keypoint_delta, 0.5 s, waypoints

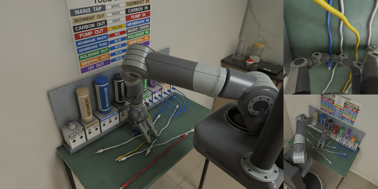R -19 850 904, 6 100 -5, 74 -7 -67, 0, tips 0 -14 157, 30 115 165, 0 8 158, -30 109 169. Base. Camera 1715, 0 55 84, 100 0 0

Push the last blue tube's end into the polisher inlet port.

R501453500498500500498501500t500517490i500492505m500477485r500492505
